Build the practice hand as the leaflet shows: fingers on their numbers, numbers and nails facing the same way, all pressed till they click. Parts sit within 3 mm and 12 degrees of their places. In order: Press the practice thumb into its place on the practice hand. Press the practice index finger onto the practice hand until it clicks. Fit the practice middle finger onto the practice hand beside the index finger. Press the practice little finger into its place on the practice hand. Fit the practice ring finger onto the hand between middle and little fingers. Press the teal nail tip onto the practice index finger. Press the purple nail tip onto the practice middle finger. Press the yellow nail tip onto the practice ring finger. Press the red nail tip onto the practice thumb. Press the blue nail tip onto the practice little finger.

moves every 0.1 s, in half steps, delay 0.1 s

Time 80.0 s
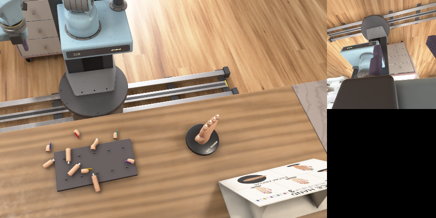C560 R406701416500600500403500477072e429630492

hold
B500504500
B500515500
B500529500
B500541500
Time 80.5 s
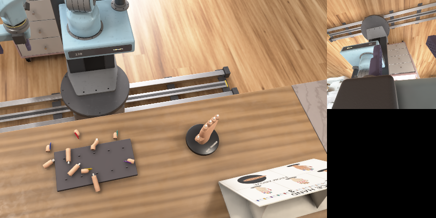C560 R410701417500600500403500477072e431630493

B500550500
B500557500
B499558500
B499556499
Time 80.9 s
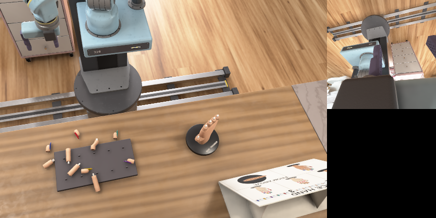C560 R432701422500600500403500477072e452630498

B500549499
B500538500
B500526500
B500512500
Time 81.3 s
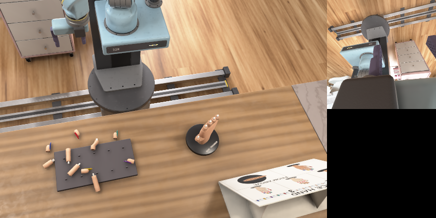C560 R451701427500600500403500477072e473630503

hold
hold
hold
hold
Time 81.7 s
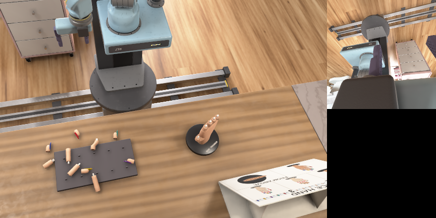C560 R452701427500600500403500477072e476630504

hold
R498504487500500500460
R495510469500500500460
R493526446500498500460
R491542430500498500461
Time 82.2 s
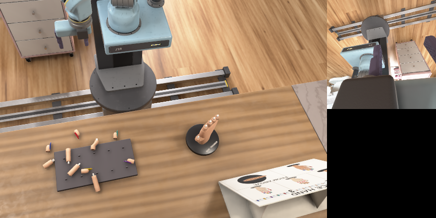C560 R452702424500600500403500477063e475631500

R490562418
R487576413
R488582415501498502500
R489586417
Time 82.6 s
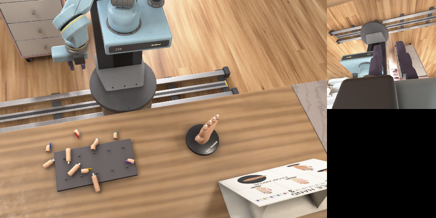C560 R450715407500600500403500476024e474638481

R490588418500498500500
R487588421
R488590422
R490592421500498500500
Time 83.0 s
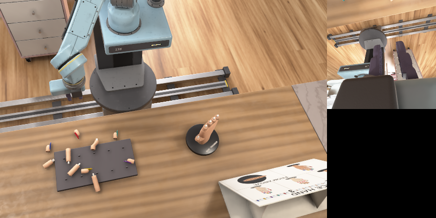C560 R447734389500600502403500474024e472651460

R490584428
R490572438
R493552453498500501500
R496532471
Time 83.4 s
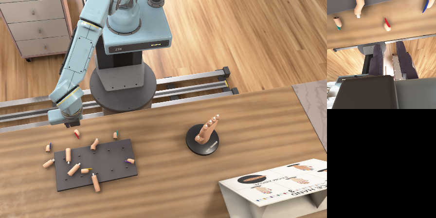C560 R445752374500600502404501473024e469668444

R498514487
hold
R500500500
hold
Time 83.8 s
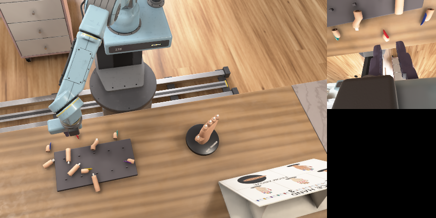C560 R445756370499600502404500473024e468673441

R503500500
R512500503492504499500
R524504510484508499500
R538516515474514499500e531458529
R549528517465520496500e533454533
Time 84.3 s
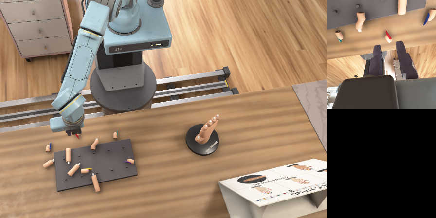C560 R447757371500600496403499476024e469670443

R550536518464522494500
R545544515464520494500
R540550511467518495500
R525540507477512495500
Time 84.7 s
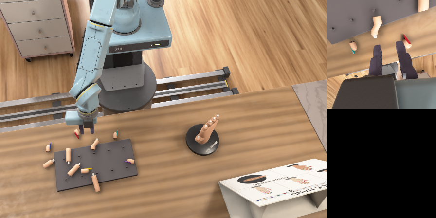C560 R457765374501595470400498491024e474662449

R511524502488506497500
R504512499494504499500
hold
hold
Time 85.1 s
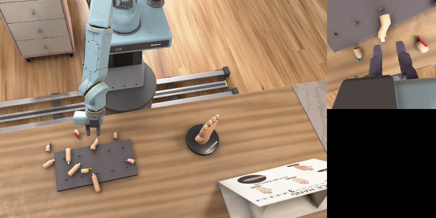C560 R461771375501591459400500498024e470662449

hold
hold
R500502500
R503508500500498500500
R505516504502496499500
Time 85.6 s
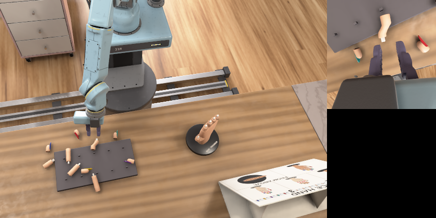C560 R461771375501591459400500498024e471662449

R506526501502496499500
R502532496
R501526494
R499514496
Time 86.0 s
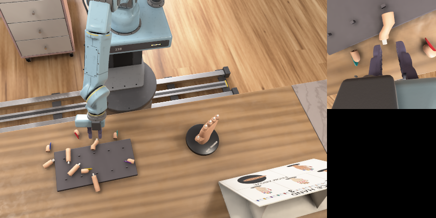C560 R462777375502592460400500496024e469665447

R498506497
hold
hold
hold
R500500500500500500476
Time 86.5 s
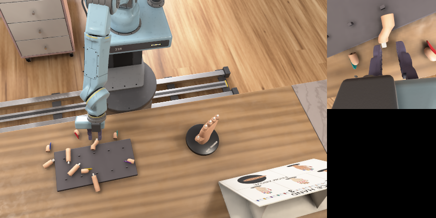C560 R462778374502591460400500496024e468667445

hold
hold
hold
hold
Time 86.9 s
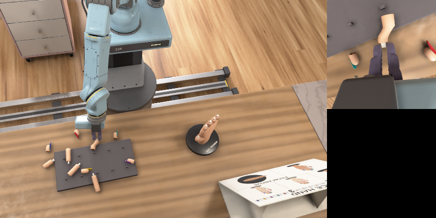C560 R462778374502591460400500496007e468667445

hold
R500496500
R500492500
R501486502504504495500
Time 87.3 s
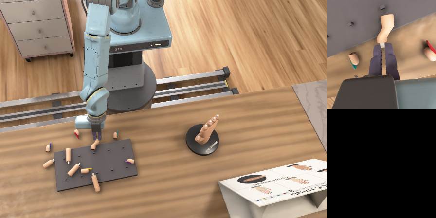C560 R462778374502591460400500496007e468667446

R501482502508510484500
R504478502515516472500
R504478502520524463500
R505478504527532456500
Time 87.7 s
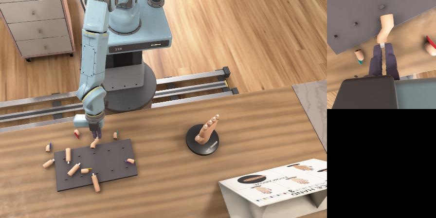C560 R462774375510593465401512503006e466665447

R505482504532534452500
R504482502537534452500
R504480502539534455500
R502480503543534457500
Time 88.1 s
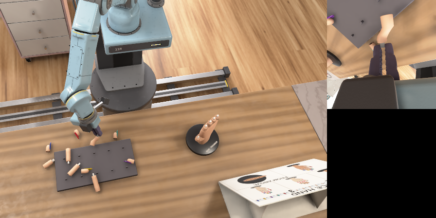C560 R463770375535592480415540533006e461669445

R501478502546532457500
R500482500548530458500
R499488498551528461500
R496494495553528464500
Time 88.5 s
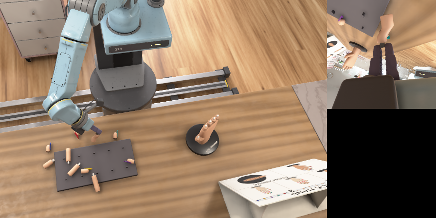C560 R464765376560580498441546567006e454677441

R496500495556526465500
R496508498556522465500
R497514500555518468500
R499516498549514475500
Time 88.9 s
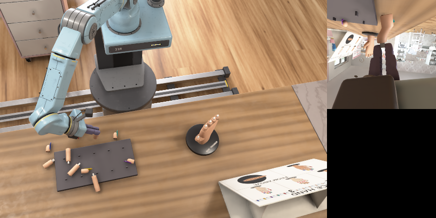C560 R463764375580559513467525591006e447694435

R500520500539510479500
R500518500525506487500
R500514500513502493500
R502510499
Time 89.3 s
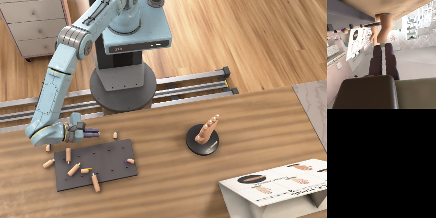C560 R463768375589541521477502597006e443709432

R500506500
hold
hold
hold
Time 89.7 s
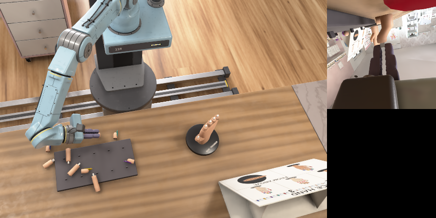C560 R463769375589539521477500597006e443711432

R500502500
R500504500
R500508500
R500508500
R500510500
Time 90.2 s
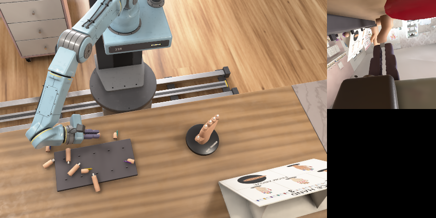C560 R463770375589539522476500597006e443711431

R500510500
R500510500
R500500500
hold
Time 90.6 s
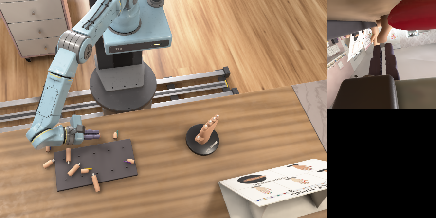C560 R463771375590539521477500597006e442713431

hold
hold
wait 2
R500500500500500500518
hold
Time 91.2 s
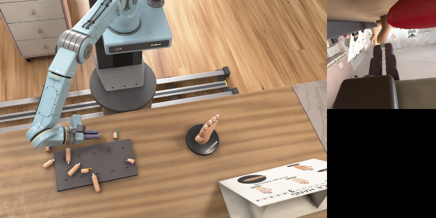C560 R463771375589539522476500597006e443712431

hold
hold
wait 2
R499500498
R499500496
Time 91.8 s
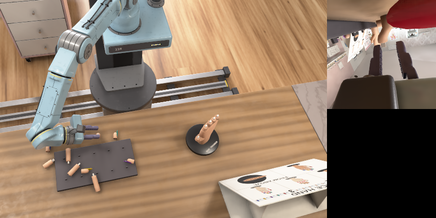C560 R463771375589539522476500597025e443712431

R500496497
R502490499497500502500
R500482500487494507500
R500480500473488514500
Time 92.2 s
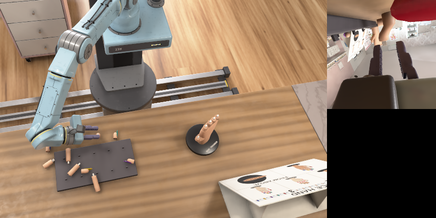C560 R463770374589540521476501597025e443711431

R501482502460480519500
R501488504450472526500
R501492504443466531500
R502494506445462532500
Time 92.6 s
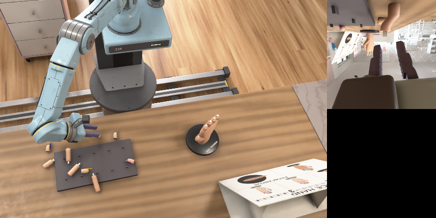C560 R463767375579558520461523589025e446699433

R502496506448456535500
R502498506454452535500
R503502508458450535500
R503504508461448535500
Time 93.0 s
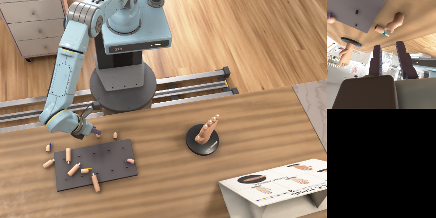C560 R464766376556582514428539558025e454683438

R505506506464446538500
R502508506469444539500
R499510506475444540500
R497510502481448538500
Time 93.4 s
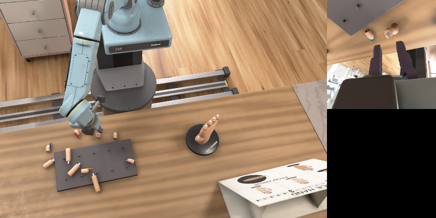C560 R464767377526596506404525513025e464673442

R498510501488456531500
R498508501492470520500
R498504501497484512500
hold
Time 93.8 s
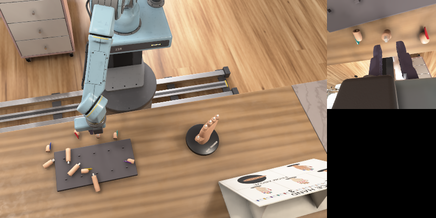C560 R464769378503600501402503479025e472670443

hold
hold
hold
R501506502500498500500
R501514502
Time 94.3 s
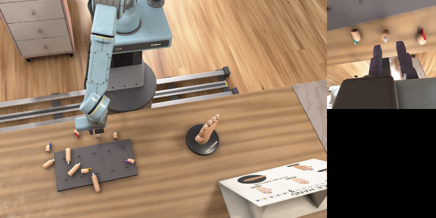C560 R464769378500600500403500476025e473669443

R501526502500498500500
R502534503500496500500
R501536502
R500534500
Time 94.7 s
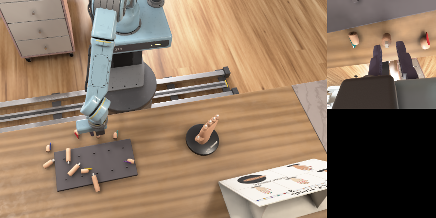C560 R464774378500600500403500474025e473672442

R499522498
R497512500
hold
hold
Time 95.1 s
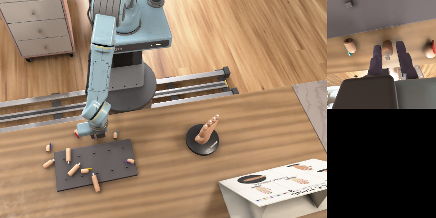C560 R464779378500600500404500474025e472675440

hold
R500500500500500500475
hold
hold
hold
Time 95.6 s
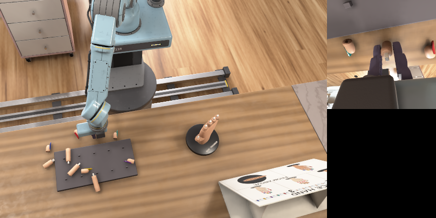C560 R463780378500600500404500474017e472675440

hold
hold
R502496499
R503488500500502500500
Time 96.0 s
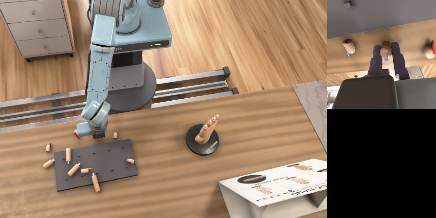C560 R463780378500600500403500474016e472675440

R507470500500506500500
R516448498500510500500
R530428493500518500500
R546410492501528502500
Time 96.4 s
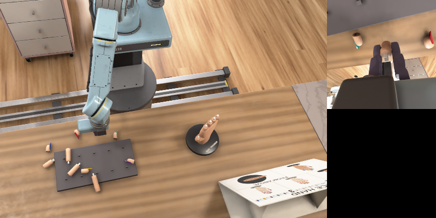C560 R466771378500600500402500480016e474671442

R565404488501532502500
R583410485500534500500
R593426482500534500500
R605438481500534500500
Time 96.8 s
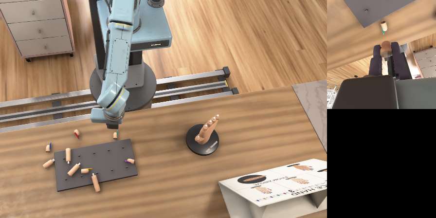C560 R482751375500600500400500505016e484664448

R612452478500534500500
R619464476500536500500
R623476476500536500500
R623486476500534500500
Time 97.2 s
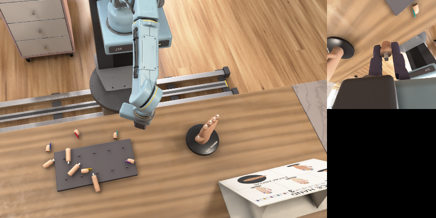C560 R507741370499600500405499531016e499666449

R623498476499534498500
R626508476499536498500
R617518478499532498500
R596526480499526498500
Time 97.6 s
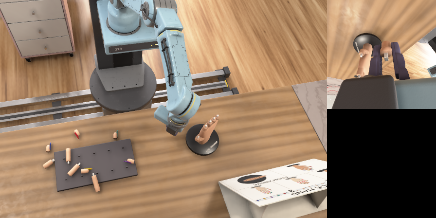C560 R534741365499600500416499555016e513678445

R568528485500520497500
R539524492500512500500
R516514496500506500500
R506506498
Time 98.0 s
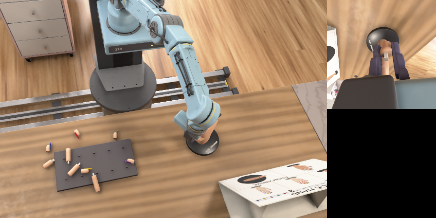C560 R547746362500600500424500565016e520693440

hold
hold
hold
R508498497500502500500
R516498496
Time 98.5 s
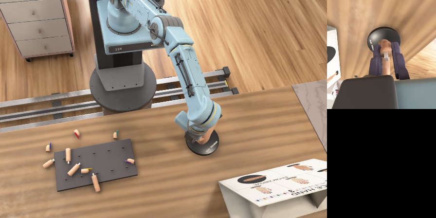C560 R547747362500600500424500565016e520694440

R524502495500504500500
R526502496500504500500
R522500496500504500500e494582475
R512502499e492560481
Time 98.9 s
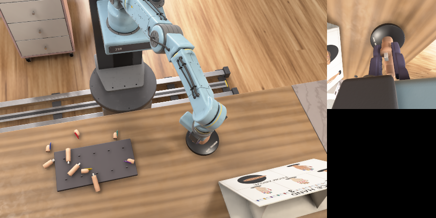C560 R552746361500600500426500567016e521703437

Re495522494
hold
hold
hold
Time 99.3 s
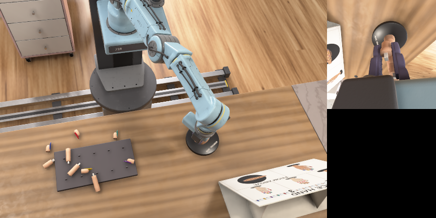C560 R553747361500600500427500568016e520711434

hold
R504500505500502500500e516456516
R508502514e525418534
R511504526498504501500
R510512527500504503500
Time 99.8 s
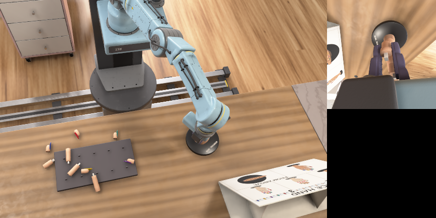C560 R554747363500600500427500569016e522703438

R508514519
R503514508500502500500
R500512500500502500500
R500510500
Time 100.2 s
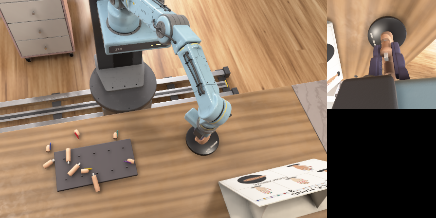C560 R556750367499600500429499570016e526694442

hold
hold
R498512501
R500516500501496502500
R500518500501494502500
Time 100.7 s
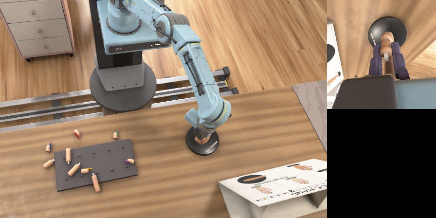C560 R556750366499600499429500571016e526694443

R500516500502492499500
R498510501500494500500
R498514501501500502500
R498518501501508502500
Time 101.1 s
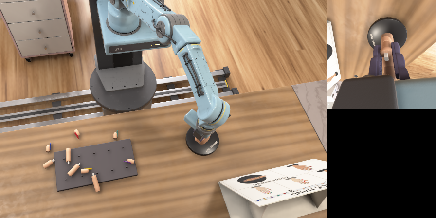C560 R556752366499600499426500568016e526694442

R498520501503512500500
R498522501503512500500
R498522501503504500500
R501522502501496502500
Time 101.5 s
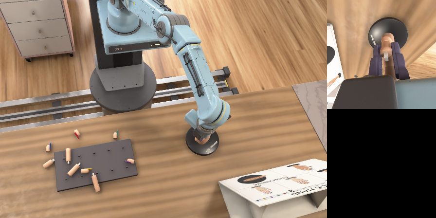C560 R556752366499600499431500572016e526694442

hold
R500522500503498500500
hold
hold
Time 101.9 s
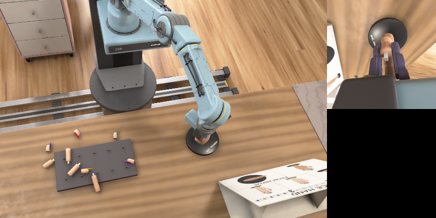C560 R556752366499600499429500571016e526695442

R500504500
R500506500
hold
hold
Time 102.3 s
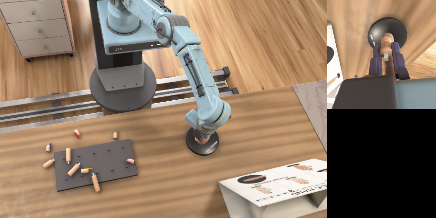C560 R556752366499600500429499571016e526695442

R500500500500500500500
hold
hold
hold
R500500500500500500510
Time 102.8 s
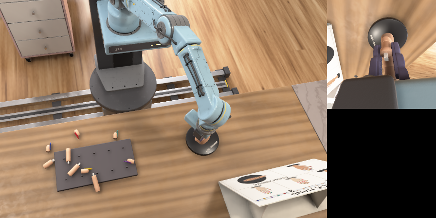C560 R556752366499600500429499571016e526695442

R500500500500500500508
hold
hold
R502502499
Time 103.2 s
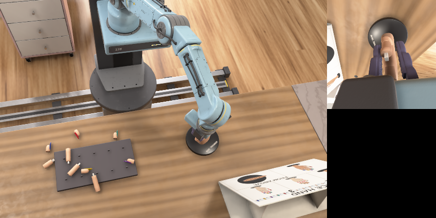C560 R556752366499600500429499571024e526695442

R502502496
R504500495
R502490496
R496478495
